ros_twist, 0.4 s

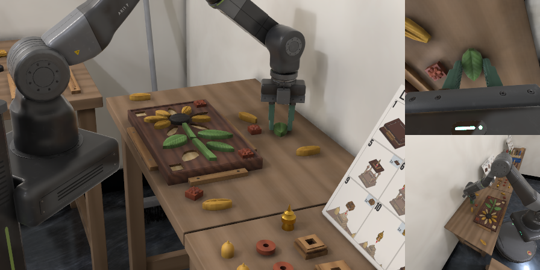R 510 -393 21, 0 0 -100, 43 -90 0, 37. Camera -822 -928 679, 78 45 -44, 50 -86 0

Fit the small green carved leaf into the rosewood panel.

twist: {linear: {x: -0.002, y: 0.000, z: 0.047}, angular: {x: 0.00, y: 0.00, z: 0.00}}
gripper: {position: 0.031}
